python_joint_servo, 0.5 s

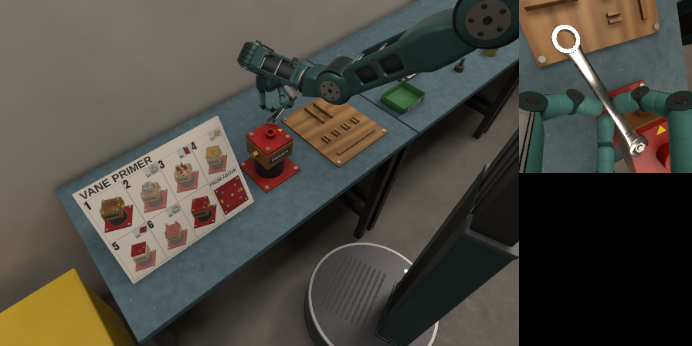R joints 4 38 52 -41 -88 -127, 521 -123 156, -37 -9 -92, -42 90 8, 12, tips 0 -12 135, 15 9 137, -12 7 135. Torso joints 832. Base. Camera 96 670 950, 34 -52 -78, -85 -53 -2
arm.servo_j([0.074, 0.658, 0.913, -0.712, -1.540, -2.223])
arm.gripper.move(0.012)
arm.move_thumb(0.000, -0.012, 0.135)
arm.move_index(0.015, 0.009, 0.137)
arm.move_middle(-0.012, 0.007, 0.135)
torso.move(0.832)
base.move(0.000, 0.000, 0.000)

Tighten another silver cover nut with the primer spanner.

arm.servo_j([0.115, 0.656, 0.922, -0.695, -1.749, -1.980])
arm.gripper.move(0.000)
arm.move_thumb(0.000, -0.012, 0.134)
arm.move_index(0.009, 0.006, 0.133)
arm.move_middle(-0.009, 0.005, 0.134)
